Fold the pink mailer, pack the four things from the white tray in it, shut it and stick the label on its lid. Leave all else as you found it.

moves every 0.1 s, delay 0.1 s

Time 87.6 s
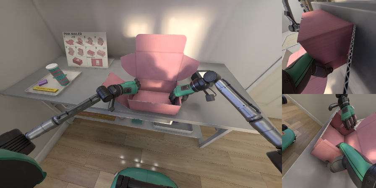C546 R552618339501600502403500523007t516540622i521561625m504562625r487562621l472564609e599579258 L488604365512537592401496515006t514464625i520442626m504442625r487448621l473446609e396581269 E510538

Lt501514499i501490500r501484500
Rr501498499 Lt501512499r501488500l500490500
Rt501509496i501499500 Lt500503500l500495500
Lt500498501
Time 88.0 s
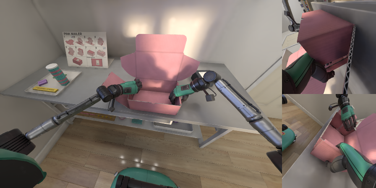C546 R552618339501600502403500522006t516540622i521561625m504562625r488562621l472564609e599579258 L488604365512538592401496515029t516477624i521433626m504433625r488432621l473432609e396581269 E510538

Rt500507496i501502500m500502499r500500499l501503500 L499504503500500500500
R500507500t500497499i500509501m500509500r500504499l500508500 L499501503495500501500
R500504501497500501500t499492500i500511500r500506500 L499496503490499502500
R500502502t499488502i499506500m500505501r499508501 L499485503485499503500
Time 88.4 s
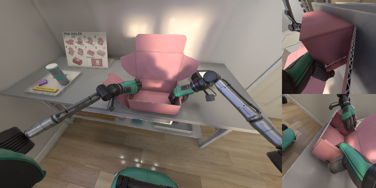C546 R552618338501600502403501522013t516538621i522566625m504568625r488564620l472569609e599579257 L488604364512543590401496515027t516475625i521432626m504433625r488432621l473430609e396580270 E510538

R500498503498499501500t499488503r499505501 L497475500480500503500t499502500i500498500m500497500r500498501l500498500
R500491503t500491502l500501500e500493507 L493466497476500502500t499505500i500495500m500494500r500495501l500495500
R499481502t500492501i500502500m500502500r500503501l500503500 L488462494473499501500t500501500i500498500m500498500r500498500l500498500
R499467501499500500500t500492501i500505500m500505500r500505501l500506500 L482464492471499498500t500505500i500494500m500494500r500494500l500494500
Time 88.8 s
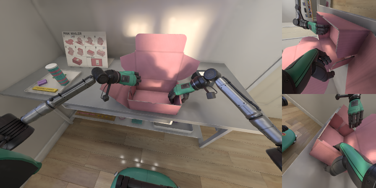C546 R552615339500600500402500521030t515526624i521570625m504570625r487570621l472572609e599578258 L485595363509567573401496516033t515477625i521429626m504429625r488429622l473427609e396572277 E510538

R499457500t500496501i500503500m500503500r500503500l500503500 L476468490470499496500t500510500i500490500m500490500r500490500l500492500
R498451500t500493500i500507500m500507500r500507500l500506500 L471473490470499494500t500512500i500489500m500489500r500489500l500488500
R494452501499502500500t500489500i500511500m500510500r500511500l500510500 L469476490471498493500
R484460502499507500500t500489500i500511500m500511500r500511500l500511500 L468479490472497493500m500497500
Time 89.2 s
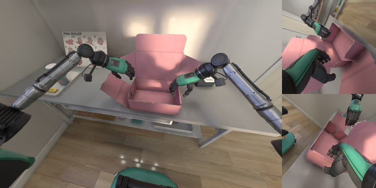C546 R551598339500600500402500522044t515518624i521576625m504577625r487577622l472579609e600573262 L475583358513591540401508514053t515487625i521419626m504419626r488419622l472417609e395564283 E510538

R474472504500512500500 L467481491473497493500
R464489505500517500500m500503500 L462487492477498492500
R460506505500520500500 L457494494482497491500
R464523503500521500500 L451504496489496490500
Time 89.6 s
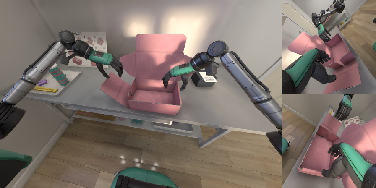C546 R539589341500600499408500540062t515508624i521585625m504586625r487586622l472588609e598570266 L461576353522597507403522506056t515489625i521418626m504417626r488417622l472414609e394561283 E510538

R472535503500520500500 L447511498494496489500
R482546502500515500500 L446517499498495489500
R490551501501511501500 L449521500500495488500
R496549500501506501500 L459528499500496487500
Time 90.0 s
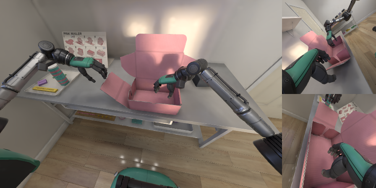C546 R529604343501600499421501562062t515508624i521586625m504586625r487586622l472588609e594577264 L440581352537593502407537497056t515489625i521418626m504417626r488417622l472414609e388561275 E510538

R498543500 L472535499500496487500e498511488
R499532501 L489541499501497487500e503517492
R500522500e500504497 L504543499501498487500e509522496
R500513500 L518536500501498488500
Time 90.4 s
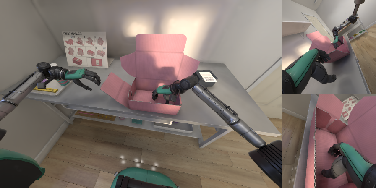C546 R528620343500600499424500564062t515508624i521586625m504586625r487586622l472588609e592583260 L431595352555583505417555493056t515489625i521418626m504417626r488417622l472414609e386565269 E510538

R501507499 L528524501501499490500
R501508499 L537511502501500491500
L543500504500501491500
L544492503500503490500
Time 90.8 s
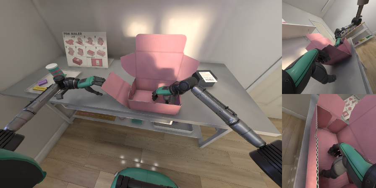C546 R528621343500600500424500564063t515507624i521586625m504585625r487586622l472588609e592583260 L446603352568573506428569493056t515489625i521418626m504417626r488417622l472414609e393577270 E510538

L543488503501505489500
L543487502501507489500e519510514
Rt501501501 L544489501500509490500
L543493499500510493500
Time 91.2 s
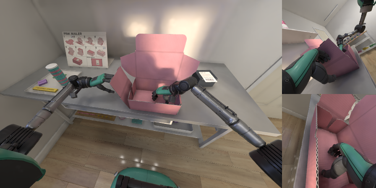C546 R528621343500600500424500564063t515507624i521586625m504585625r487586622l472588609e592583260 L464597352579561500439579500056t515489625i521418626m504417626r488417622l472414609e402581275 E510538

Rt501502501 L542497498500510496500
Rt501502500m499502501 L539502498500508501500
L535507498500506506500i500499500
L528512499501504513500
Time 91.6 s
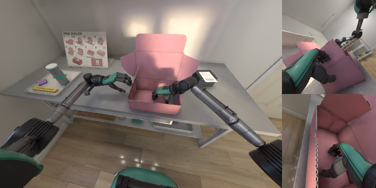C546 R528621343500600500423501564063t515507625i521586625m504585625r487586622l472588609e592583261 L479597351579560491440580507056t515489625i521419626m504417626r488417622l472414609e409583280 E510538

L524516499502502519500i500497500e499491508
L518517499503500523500e494488506
L513516500504500524500e493487506
Rm500502501 L509513500504500524500i500501500
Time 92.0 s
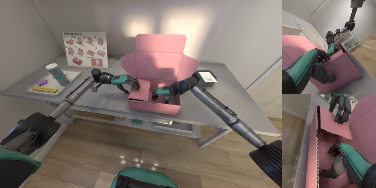C546 R528621343500600500423500564063t515508624i521586625m504585625r487586622l472588609e592583260 L487603350561579491422561511058t515489625i521416625m504416625r488417622l472414609e410581284 E510538

L508512500503499524500
Rt502502500 L507510501503499524500i500502500
Rm500502501 L506508501503500524500t500498500i500501500m500501500r500502500l500502500
L504508501503500523500t500496500i500502500r500505500l500505500
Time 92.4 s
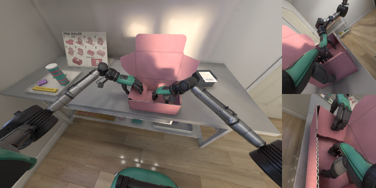C546 R528621343500600500423500564063t515508624i521586625m504585625r487586622l472588609e592583260 L489608350531595496406531514058t515489625i521416625m504416625r488417622l472414609e409575288 E510538

L503509501503500521500t500493500i500504500m500502500r500504500
L502508501502500516500t500493499i500504500m500503500r500501500l500503500
L500507501501500512500t500494499i500504500m500503500r500501500l500503500
Rt502503501 L499506501t500495500i500505500m500504500l500504500
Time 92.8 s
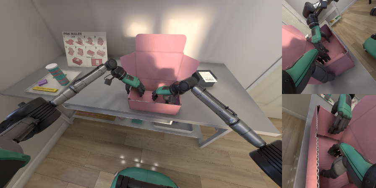C546 R528621343500600500423500564063t515508624i521586625m504585625r487586622l472588609e592583260 L489611350505600500401505515049t515483624i521419625m504418625r488420622l472419609e412571293 E510538

L498505501500500503500t500496500i500505500m500504500l500504500
L496505501500500501500t500495500i500505500m500504500r500501500l500503500
L496504501t501494499i500505499m500504499l500503500
L496504502t501494499i500505499m500504499l500503500
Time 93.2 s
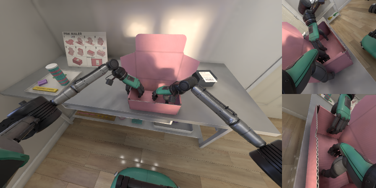C546 R528621343500600500423500564062t515508625i521586625m504585625r487586622l472588609e592583260 L488613350500600500401500514040t515478624i521424625m504422625r488421622l472424609e412570293 E510538

L497503502t500495499i500505500m500504500r500501500l500503500
L496502502t500494499i500505500m500504500l500503500
Rm499503500 L496501502t500494499i500506500m500504500r500501500
L496501503t500493499i500507499m500505499r500502500l500503500
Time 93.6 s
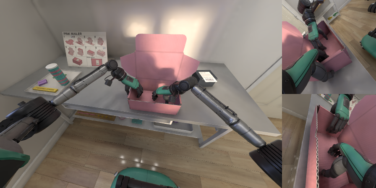C546 R528621343500600500423500564062t515508625i521586625m504585625r487586622l472588609e592583260 L486614351500600500401500515031t515473623i521427625m504426625r488422622l472428609e412570293 E510538

L497500503t500493499i500508499m500505499l500503500
Rt501502500 L497499503t500493498i500508498m500505499r500502500l500503500
L497498502t500493498i500508498m500505499r500502500l500503500
Rm500501501 L498497502t500492498i500508498m500505499r500502500l500503500
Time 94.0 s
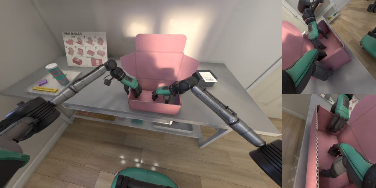C546 R528621343500600500423500564063t515508625i521586625m504586625r487586622l472588609e592583260 L485614351500600500401500514020t516467622i521432625m504431624r488424622l472431609e411570293 E510538

L498496502i499509498m500505499r500502500
L498495502t500492498i499510498m500506499r500503500
L498495502t500491497i499511497m500507498l500502500
L498495501t500490497i500512497m500507498r500503499
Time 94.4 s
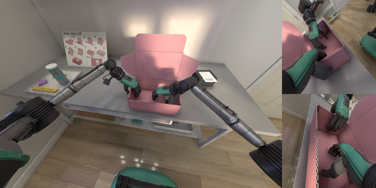C546 R528621343500600500423500564063t515508624i521586625m504586625r487586622l472588609e592583260 L484613351500600500401500515016t516464622i521433625m504432625r488427622l472434609e411570292 E510538

L498495501t501489497i500512497m500507498r500503499l501502500
Rm500501501 L498494502t501488496i500512497m501508498l501502500
L498494502t501487495i500513496l500503500
Lt501486495i499513496m500508498r500501500
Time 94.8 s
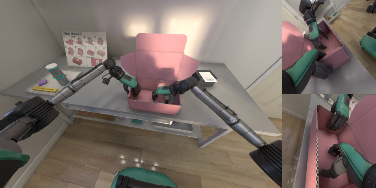C546 R528621343500600500423499564063t515508624i521586625m504586625r487586622l472588609e592583260 L484612351500600500401500515009t516461622i521437625m504436624r488430621l473436609e411569292 E510538

Lt501486495i499513496m500507498r500502500l500503500
Lt501486495i499512496m500507498
Rm500501501 Lt501484493i500514495m500508497r500502500l501503499
Rt500503500 Lt501487495i500511497m500506498l501502499
L500502501t500496498i500503499m500502499r500499500l500501500
L500506501t500500499i499499500m500499500r500499500l500499500
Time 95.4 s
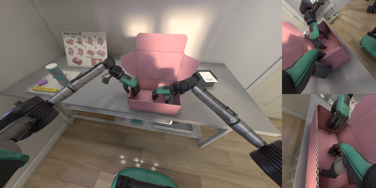C546 R528621343500600501423499564063t515508624i521586625m504586625r487586622l472588609e592583260 L484611351500600500401500515004t515459622i521440625m504439624r488433621l472438609e410569293 E510538

L500507501r500501500
Rm500500501 L500506501t500499500r500503500l500499500
R501508499499500500500 L500507500r500504500
L500508500t500498500r500504500
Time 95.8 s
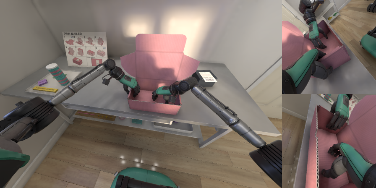C546 R528621343500600500424500564063t515508624i521586625m504586625r487586622l472588609e592583260 L484613352500600500401500514007t515461622i520438625m504438625r488433621l472437609e411570292 E510538

Rm500499501 L500508500r500504500
L500509501i500501499
L500510501t500497499i500502499
L500509501m501501500
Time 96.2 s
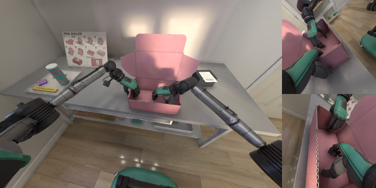C546 R528621343500600500424500565063t515508624i521586625m504586626r487586622l472588609e592583260 L484616352500600500401500514007t515461622i520439625m504438625r488438621l472437609e411571292 E510538

L500506501
Lm500501500r500501500
Lt500496499
Rm500498500 L500505500i501501500
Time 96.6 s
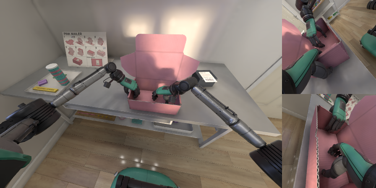C546 R528621343500600501424499565062t515508624i521586625m504586626r487586622l472588609e592583260 L484617352501600501401500515007t515461622i520439624m504438625r488438621l472437609e411571292 E510538

Lr500501499e498498500
L500507501t501495498
Rt500502500 L500508501
L500508500m500500499
Rm500497500 L499508500i499501500r500501500
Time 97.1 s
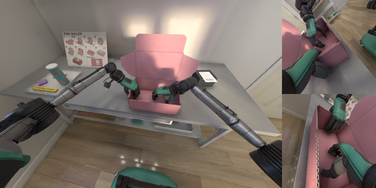C546 R528621343500600500424500565062t515509624i521586625m504587625r487586622l472588609e592583261 L484618352501600501401501515006t516461622i521439624m504438625r488439620l472437609e411571292 E510538

Rt500501501 Lt500494498
hold
Rm501497500 Lt500497498i500498500m500497500r500498500l500497500
R501508500 L500504500t500508500i500490501m500491501r500494500l501490500
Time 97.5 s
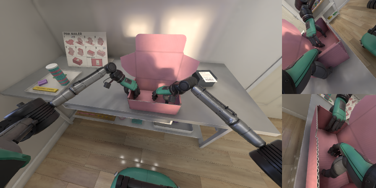C546 R528621343500600500424500564061t515509625i521586625m504585625r487586622l472588609e592583261 L484618352501600502401500515007t516460622i520439624m504438624r488439620l472437609e411571292 E510538

L499500501498499500500t499517501i500483500m500487501r500486501l501489500
L499492501t499521502i500486500m500490501r500487501l501489500
L499481501t500509502i500499500m500500501r500497501l501498500
Rt500501500m500500501 L500465501t500507501i500500501m500498500r500497500l500496500
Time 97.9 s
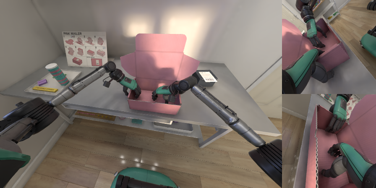C546 R528621343500600499424501565062t515508625i521586625m504584625r487586622l472588609e592583261 L483614351500600500401500514039t515479623i521424625m504426625r488425621l472425610e410569292 E510538

L500453501t500504501i500499500m500497500r500497500l500496500
L498445502500499499500t500510501i500491500m500490500r500490500l500492500
Rm500501500 L494443504500497497500t500511501i500490500m500489500r500489500l500489500
L483451508500494492500t500509500e486484498
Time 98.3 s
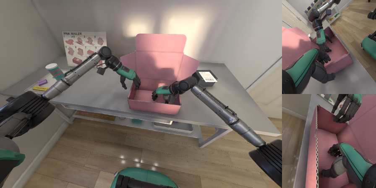C546 R528621343500600500424500565062t515508625i521586625m504584625r487586622l472588609e592583260 L483595352502600501401501513050t515485625i521420625m504421625r488420622l472419610e409565294 E510538

Rt500501499m499502500 L471463513499491487500
L457476519500487482500
L449487524500484478500l500498499
L446492530501482477500
